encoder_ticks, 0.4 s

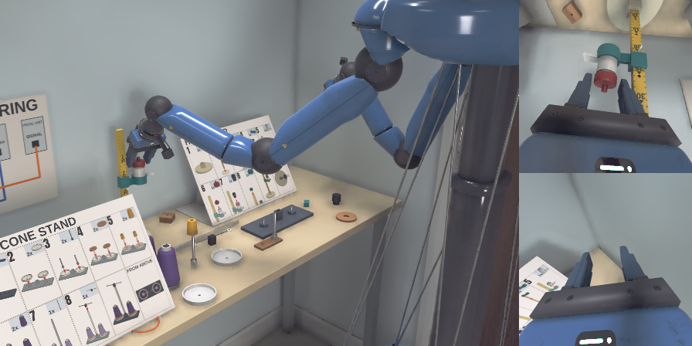R joints -10 13 131 144 97 25, 560 -264 338, 67 -47 -57, -58 -82 0, 52. L joints 28 41 74 19 -84 -33, 712 475 250, 59 -5 -81, 13 99 3, 49. Torso joints 693. Base. Camera -643 1391 822, 64 -68 -36, -73 -69 1
1936,2193,3538,3690,3146,2333,52,2371,2516,2891,2266,1091,1674,49,693,0,0,2048

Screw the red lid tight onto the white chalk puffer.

1937,2193,3538,3691,3146,2333,52,2336,2493,2935,2159,1113,1847,49,693,0,0,2048
